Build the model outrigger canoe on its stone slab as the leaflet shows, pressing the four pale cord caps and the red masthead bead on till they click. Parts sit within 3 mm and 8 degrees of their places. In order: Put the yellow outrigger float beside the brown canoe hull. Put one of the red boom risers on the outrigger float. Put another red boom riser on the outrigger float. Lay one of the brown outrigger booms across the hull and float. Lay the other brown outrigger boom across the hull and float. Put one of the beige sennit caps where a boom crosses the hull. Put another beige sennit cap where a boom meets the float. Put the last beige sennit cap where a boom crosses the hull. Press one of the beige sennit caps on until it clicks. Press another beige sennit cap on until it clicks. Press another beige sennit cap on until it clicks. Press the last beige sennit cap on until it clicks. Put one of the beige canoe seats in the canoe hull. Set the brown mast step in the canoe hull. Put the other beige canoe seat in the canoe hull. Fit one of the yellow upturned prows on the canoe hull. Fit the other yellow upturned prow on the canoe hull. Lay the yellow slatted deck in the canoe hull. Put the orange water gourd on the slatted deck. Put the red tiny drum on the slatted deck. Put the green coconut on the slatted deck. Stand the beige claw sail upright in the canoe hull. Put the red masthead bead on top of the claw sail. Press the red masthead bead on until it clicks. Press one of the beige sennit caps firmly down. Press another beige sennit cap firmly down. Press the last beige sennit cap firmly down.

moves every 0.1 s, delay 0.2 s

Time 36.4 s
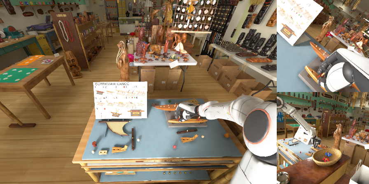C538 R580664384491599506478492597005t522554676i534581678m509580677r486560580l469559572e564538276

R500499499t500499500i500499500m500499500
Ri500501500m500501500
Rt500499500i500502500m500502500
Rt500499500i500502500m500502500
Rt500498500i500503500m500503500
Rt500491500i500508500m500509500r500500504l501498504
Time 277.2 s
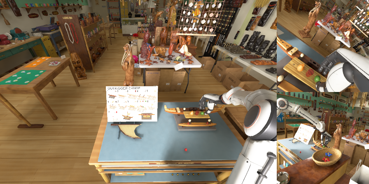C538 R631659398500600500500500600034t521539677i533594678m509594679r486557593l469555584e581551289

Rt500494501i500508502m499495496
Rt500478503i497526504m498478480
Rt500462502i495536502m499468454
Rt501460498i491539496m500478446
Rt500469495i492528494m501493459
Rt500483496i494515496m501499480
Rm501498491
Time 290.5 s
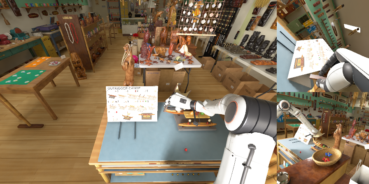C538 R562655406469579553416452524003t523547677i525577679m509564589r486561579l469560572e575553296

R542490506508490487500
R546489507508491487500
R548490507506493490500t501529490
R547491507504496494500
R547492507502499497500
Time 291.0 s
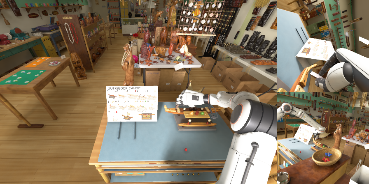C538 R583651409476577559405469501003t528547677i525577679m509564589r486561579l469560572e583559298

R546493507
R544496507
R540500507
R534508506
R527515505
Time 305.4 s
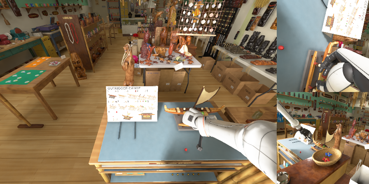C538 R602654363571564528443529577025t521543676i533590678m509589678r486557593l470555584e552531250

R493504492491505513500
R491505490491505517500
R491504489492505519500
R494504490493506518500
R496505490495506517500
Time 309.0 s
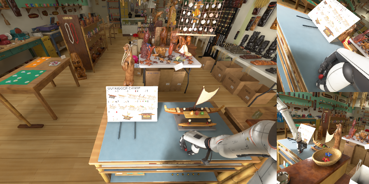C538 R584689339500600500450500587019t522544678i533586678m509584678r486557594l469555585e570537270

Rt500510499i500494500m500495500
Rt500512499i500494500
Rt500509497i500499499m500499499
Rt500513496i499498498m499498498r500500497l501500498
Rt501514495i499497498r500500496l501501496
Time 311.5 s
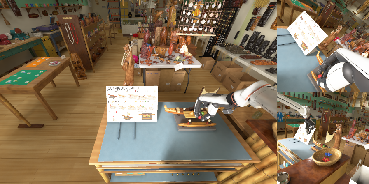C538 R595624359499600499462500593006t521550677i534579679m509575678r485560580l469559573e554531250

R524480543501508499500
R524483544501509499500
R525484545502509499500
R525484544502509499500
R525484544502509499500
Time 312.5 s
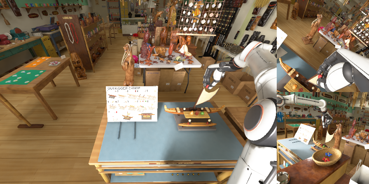C538 R622603406499600499493501600006t521550677i534579679m509575678r485560580l469559573e575546286

R505504508501501499500
R502502502501501499500
hold
hold
R496501499
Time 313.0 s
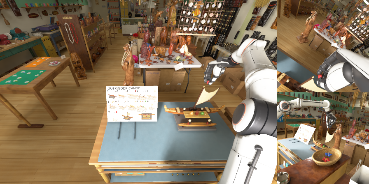C538 R627603415499600499500501600006t521550677i534579679m509575678r485560580l469559573e580554295

R493504499
R491506498
R491508498
R493508498
R497507499
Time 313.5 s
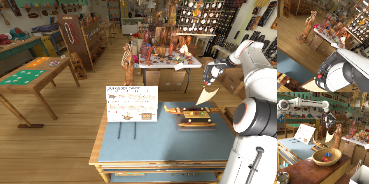C538 R625604415500600500500500600006t521550677i534579679m509575678r485560580l469559573e578552293

R499506499
R499506499
R498504497
R496502496
R495500496
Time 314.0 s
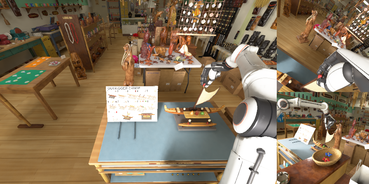C538 R623609415500600500500500600006t521550677i534579679m509575678r485560580l469559573e577551292

R495500497
R497499498
R498500498
hold
R499499498
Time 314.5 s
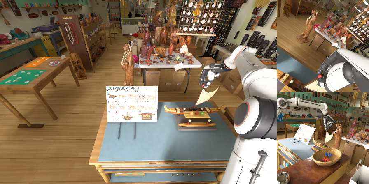C538 R621610414500600500500500600006t521550677i534579679m509575678r485560580l469559573e575549291

hold
hold
R500499499t502510497i498491496m499496498l501500501
R500500499t503516495i497488495m499494497
R500502499t503518494i497487495m499493496l501500500
R500504499m500494497r500501499l500500499
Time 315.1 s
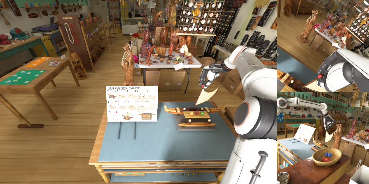C538 R620610414500600500500500600006t521550677i534579679m509575678r485560580l469559573e575549290

R500505499m500496498
R500505498m500498499
R500506498
hold
R500504499t504514496i496487495m500501501
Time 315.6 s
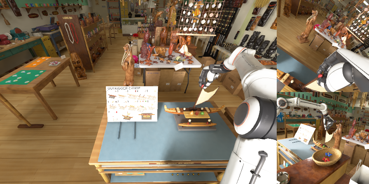C538 R620611414500600500500500600002t521552677i535579679m508571676r486561580l468559572e575549290

hold
hold
R500501499
R500500499
R500499498
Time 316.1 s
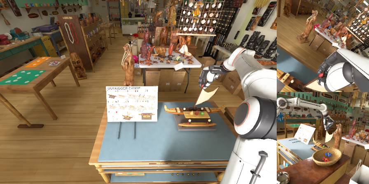C538 R620612414500600500500500600000t521555676i534580679m508569675r486561580l468559572e575549290

R500497498
R500496498
R500497499i496485495m501502502
hold
hold
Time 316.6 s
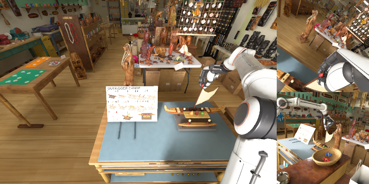C538 R620612414500600500500500600000t521555676i534580679m508569675r486561580l468559572e575549290

hold
hold
R500500499
R502501499
R503502498
R504501498t502512497m500503502
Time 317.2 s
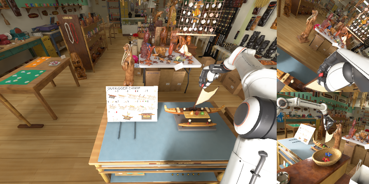C538 R620611414500600500500500600000t522555676i534581679m508569676r486561580l468559572e575549290

R503500499
R502500499
hold
hold
hold
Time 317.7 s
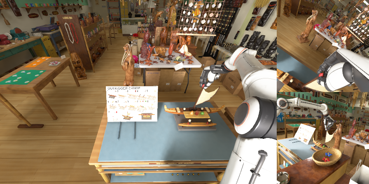C538 R622612414500600500500500600000t522555677i534581679m508569676r486561580l468559572e576550291

Rt501506498i498492497m500501500
Rt499500500i500499500m500501500
Rt500499500i500501500
Rt500498500i500501500m500502501
Rt500498500i499501500m500503501
Rt500498500i499502500m500504501
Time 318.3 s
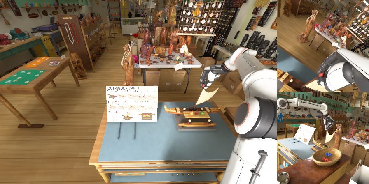C538 R622612414500600500500500600001t522554677i535583680m508569676r486561580l468559572e576550291

Rt500492500i499508500m500515501r500499502l501498503
Ri499505498m501516501r500497509l500498504
Rt500496500i500502498m501511501r500499507l501497508
Ri500498499r500499503l501499505
R500498499r500500503
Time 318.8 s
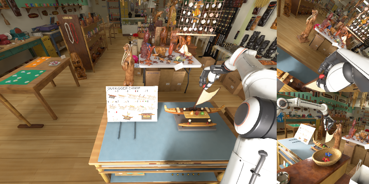C538 R622612414500600500500500600016t521547677i534588680m508580677r486560581l469558574e576550291

R500496499l501500502
R500493499r500500503l500500502
R500491498r500500503l500500502
R500491498r500500503l500500502
R500492499l501500502
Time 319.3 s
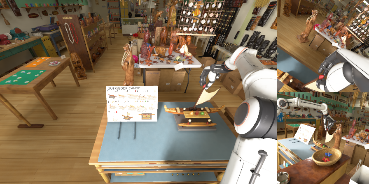C538 R622611414500600500500500600021t521545677i534587678m509587678r486558590l469556582e576550291

R500495499r500499502
Rl501499501
hold
hold
Rt500506500i500494500m500496501
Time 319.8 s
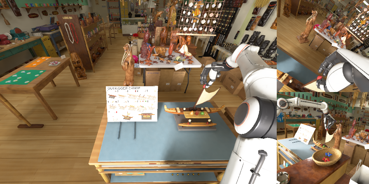C538 R622608414500600500500500600021t521545677i534587678m509587678r486557594l470556584e576550291

hold
Rt500506500i500494500m500495500
Rt500505500i500494500m500494500
Rt500505500i500494500m500494500
Rt500505500i500493500m500494500
Rt500502499i500498499m500498499
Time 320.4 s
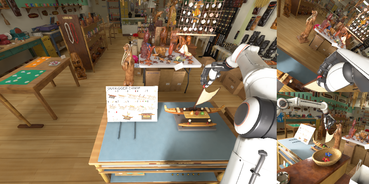C538 R622608414500600500500500600007t522553677i534580679m509581678r486557594l470555585e576550291

Rt501511496i499495498m500495497r500500498l500501498
R500499499t502520492i498493496m499491494r500500496l501500496
Rt502525490i497489495m499488493r500500496l501501496
Rm499487493r500500496l501501496
R500500499t501518493i498492497m499484492r500500496l501501496
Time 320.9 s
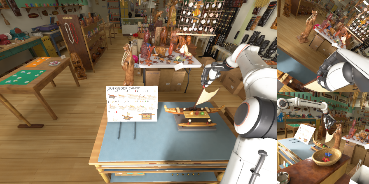C538 R622608414500600500500500600000t522556676i534575678m509578679r486557593l470556583e576550291

R500501499r500501496
R499503498r500501496l500501497
R499504498i498493497r500501496l500501497
R500506499
R500507499m499483491r499501497l500501497
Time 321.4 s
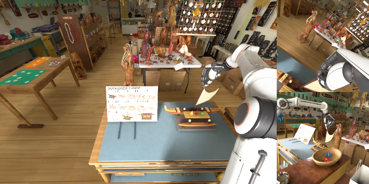C538 R622608414500600500500500600000t522560675i533572677m509579679r486558585l470557577e576550291

hold
R500508498r499502498l500501498
hold
hold
Rt500509497i499497499m499491496
Rt500499500i500499500m500499500r500499500
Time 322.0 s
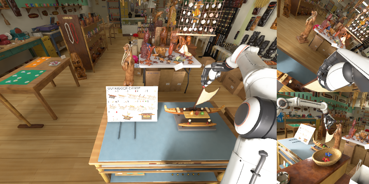C538 R622608414500600501500499600000t522560675i533572677m509579679r486560580l469559572e576550291

R500507499i500501500m500501500
Rt500499500i500502500m500502500
Rt500499500i500504500m500502500
Rt500498500i500504500m500503500
Rt500490500i501513501m501508499r500500504l501497503
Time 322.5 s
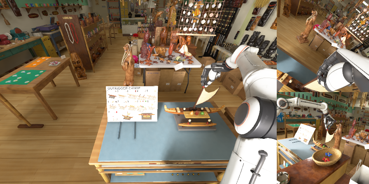C538 R622609414500600500500500600000t522557675i534572676m509581679r486559580l469559572e576550291

Rt500488501i502516502r500499505l501497508
Rt500493501i501517502m501505499l500498505
Ri499513502r500499508l500499503
R500501499i499502501m500499500l501500502
R499501498t499500500i499495500m500498500r500500506l501500502
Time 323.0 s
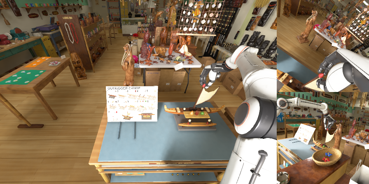C538 R622610414500600500500500600020t522547676i535585677m509590678r486558585l469556578e576550291

Ri500494500r500500503l501500502
R500500499m500498500l500500502
Rl500500503
hold
Rl501500502
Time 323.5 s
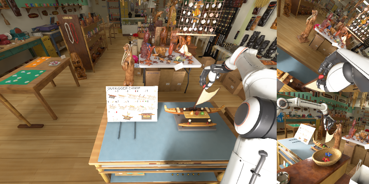C538 R622611414500600500500500600020t521546676i534588678m509588677r486557593l470556581e576550291

Rt500504500i500494500m500496500
hold
Rt500504500i500494499m500496500
Rt500504500i500494499m500496500
Ri500495500m500495500
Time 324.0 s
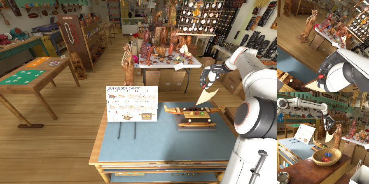C538 R622611414500600500500500600013t521549676i534583678m509584678r486557594l470556584e576550291

Rt501500500i500501500m499500500
Rt501504498i499500499m499499499r500500499
Rt501508497i499498498m500498498r500500496l500500496
Rt500507498i499497499l501501496
Rr500500496l501501496
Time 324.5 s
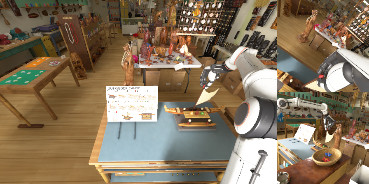C538 R622611414500600500500500600010t521550677i534580678m509581678r486557594l470556584e576550291

Rr500500496l501501496
Rt500505499r500500496
Rr500501496l500501497
R499498499i499497499r500501496l500501497
R498496499
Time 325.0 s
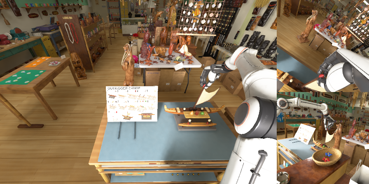C538 R622611414500600500500500600007t521552676i534580678m509581677r486557587l470557578e576550291

R498495498m499497499r499501496l500501497
hold
hold
R500500499m500497499r500502499l500501499
hold
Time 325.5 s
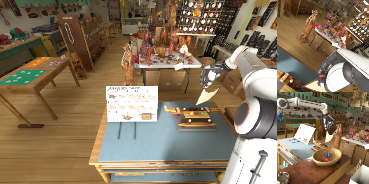C538 R622610414500600500500500600007t521552676i533580678m509581677r486558581l469559573e576550291

hold
R500496499r499502499
R500493499
R500490499
R501488499
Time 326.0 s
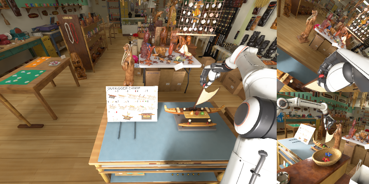C538 R622610414500600500500500600007t521552676i533580678m509581677r486560580l469560572e576550291

R505488498
R510490498
R512493498
R512496498
R508498498
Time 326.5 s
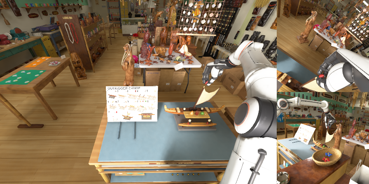C538 R625604414500600500500500600007t521552676i533580678m509581677r485561579l469560572e577551292

hold
hold
hold
R496501499
R492503500
R489505500
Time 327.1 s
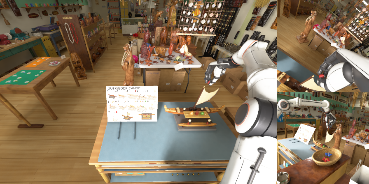C538 R627604414500600500500500600007t521552676i533580678m509581677r485561579l469560572e579552293

R489507499
R491507499t499505498
R495506499
R498506499
R499506499
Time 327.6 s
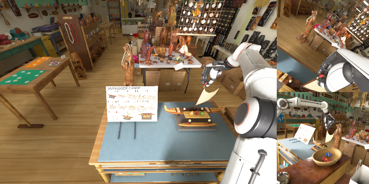C538 R623607414500600500500500600007t521552676i533580678m509581677r485561579l469560572e577550291

R498505498t500503500i500498500m500498500r500500501l501499501
R497503498r500499502l501499502
R496501498m500498499r500499502l501499502
R495501498t500505499m500497499r500499502l501499502
R496500498
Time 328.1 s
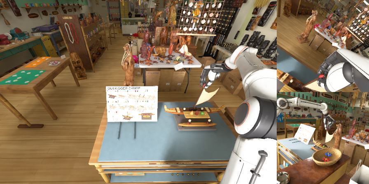C538 R621610414500600500500500600008t520552676i533579678m509581678r485561581l469559573e576549291

R497499498
hold
hold
hold
R500500499t501509498i499495499m500495498
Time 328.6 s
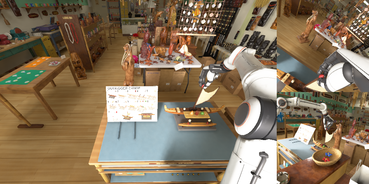C538 R620611414500600500500500600007t520552677i534579678m509581678r486560583l469558575e575549290

R500501499t502514496i499493498m500492497
R500502499t502515495i499492497m500492496r500501498l500501499
R500503499t502516495i498492497m499491496l500501498
R500505499r500501497
R500506498t502518494i498492497m499490496
R500506498t502520493i498491496m500489495
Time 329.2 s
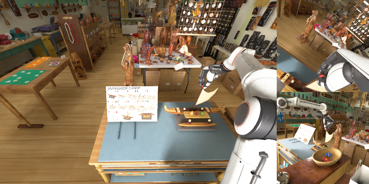C538 R620612414500600500500500600005t520553676i534577678m509580678r486560581l469559574e575549290

R500506499t503522492i498490496m500489495
R500506499r500501499l500500499
hold
hold
R500504498
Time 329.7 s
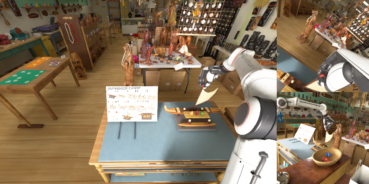C538 R620612414500600500500500600004t520554676i534577677m509580677r486561579l468559572e575549290

R500503498
R500501498
R500499498
R500498498
R500496498
R500495499t502515495i498493498m500492497l501501500
R500495499
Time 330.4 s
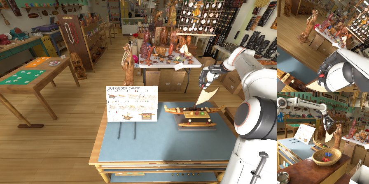C538 R620612414500600500500500600004t521553676i534577677m509580677r486561579l468559572e575549290

hold
hold
R499501498
R500503498
R502503499
R504502499
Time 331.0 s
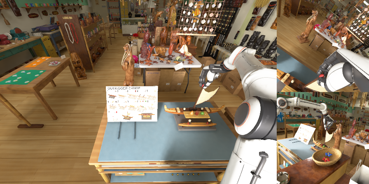C538 R620611414500600500500500600004t521553676i534577678m509580678r486561579l469560572e575549290

R504501499
R504501498
Rt501518494i498492497m499491496
Rt502520493i498491496m499490495
R500501499t502522492i497489496m499489495
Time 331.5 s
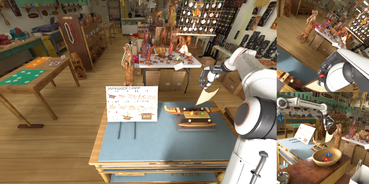C538 R621612414500600500500500600004t521553676i534577678m509580678r486561579l469560572e576549290

hold
Rt502517495i498493498m500492497
Rt501506499i500497499m500497499
Rt500499500i500500499m500501500
Rt500499500i500501500
Rt500499500i500502500m500502500
Rt500499500i500503500m500502500
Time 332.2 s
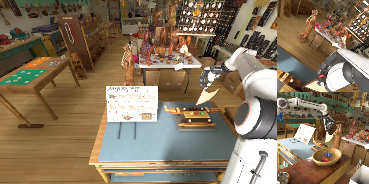C538 R622612414500600500500500600006t520552677i534577678m509580678r486561579l469560572e576549290

Rt500495500i500507500m500506500r500499502l500499502
Rt501491499i500512500m500511500l501496504
Rt501493499i500509500m500507500r500497508l500498506
Rt501496500r500498505l502497505
R500497499r500498509l501499507
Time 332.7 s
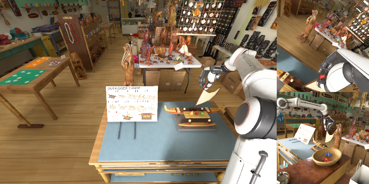C538 R622612414500600500500500600020t520546677i534586678m509588678r486561581l469558574e576549290

R500491499r500499507l501499506
R499485498r500499506l500501504
R497479492l501500502
R494478484
R488482471
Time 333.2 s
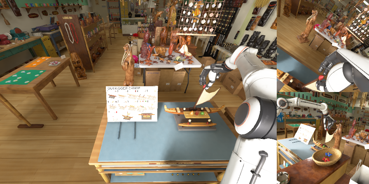C538 R622609414500600500500500600028t521542677i534591678m509591678r486557593l469556583e576549290

R483489459
R481492452
R480494451
R482495455
R484496461
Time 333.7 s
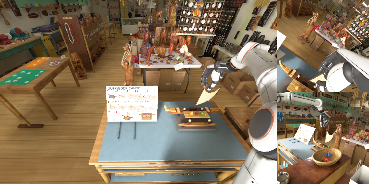C538 R615602397500600501501499600028t521542677i534591678m509591678r486557594l470555584e567538274

R489497472
R493498483
R497499493
hold
hold
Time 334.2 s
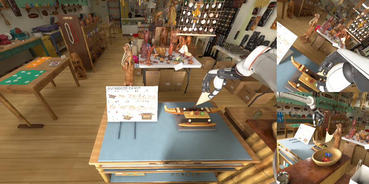C538 R607600380500600501501499600028t521542677i534591678m509591678r486557594l470555584e558532258

R500499499
hold
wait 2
R501499498
hold
hold
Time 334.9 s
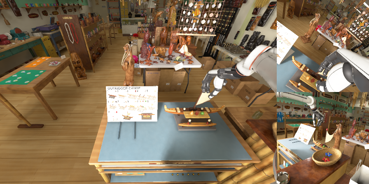C538 R607600379500600500500500600028t521542677i534591678m509591678r486557594l470555584e558532258

hold
R500503499500503500500t500501500i500501500
R499507500500506500500t500507498i499498499m500497499r500500499l500500499
R498514500501511500500t500503500i500499500m500498500r499500500l500500501
R497519501501515500500t500504499l500501500
